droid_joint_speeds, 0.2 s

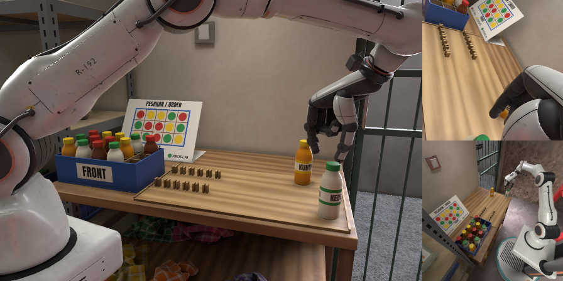R joints 52 45 57 0 110 -145, 547 -417 175, 0 1 -100, 59 81 1, 30, tips 21 30 177, 21 103 178, 9 62 105, -14 57 94, -30 56 84. Torso joints 466. Camera -200 -496 379, 86 45 -25, 46 -89 0

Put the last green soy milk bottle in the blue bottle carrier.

[0.07, 0.20, -0.34, -0.12, 0.21, -0.09, 0.78, 0.000, 0.000, 0.000, 0.000, 0.000, 0.000, 0.000, 0.000, 0.000, 0.000, 0.000, 0.000, 0.000, 0.000, 0.000, 0.000]
